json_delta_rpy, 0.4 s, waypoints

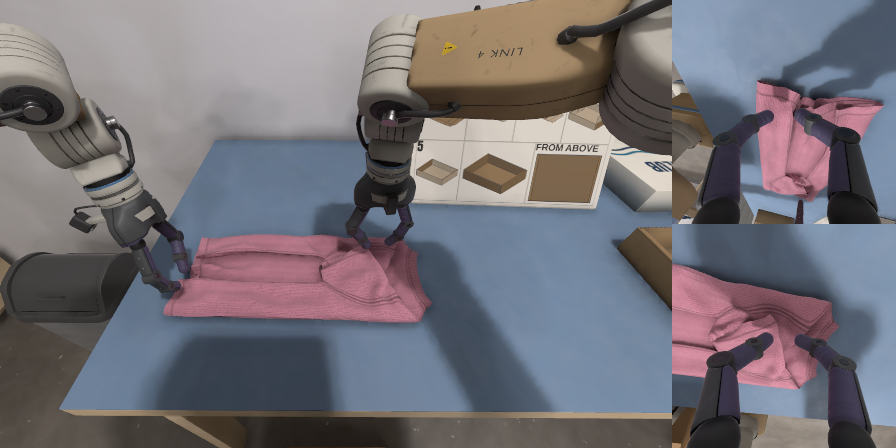R 462 -72 855, 1 -1 -100, 15 -99 2, 24, tips 0 -21 146, 0 20 146. L 393 260 850, -17 -20 -97, 98 10 -19, 24, tips 0 21 146, 0 -20 147. Base. Head 0 45. Camera 118 2 1245, 70 0 -71, 0 -100 0

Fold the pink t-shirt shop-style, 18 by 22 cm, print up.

{"right": {"position": {"x": -3.7, "y": -5.2, "z": 14.0}, "rotation": {"roll": 0.8, "pitch": 0.4, "yaw": -9.5}, "grip": 0.21, "thumb": {"thumb_x": 0.0, "thumb_y": -1.2, "thumb_z": 0.0}, "index": {"index_x": 0.0, "index_y": 1.2, "index_z": 0.0}}, "left": {"position": {"x": -3.2, "y": -2.2, "z": 17.6}, "rotation": {"roll": 3.1, "pitch": -4.4, "yaw": 5.6}, "thumb": {"thumb_x": 0.0, "thumb_y": -0.3, "thumb_z": -0.1}, "index": {"index_x": 0.0, "index_y": 0.6, "index_z": -0.1}}}
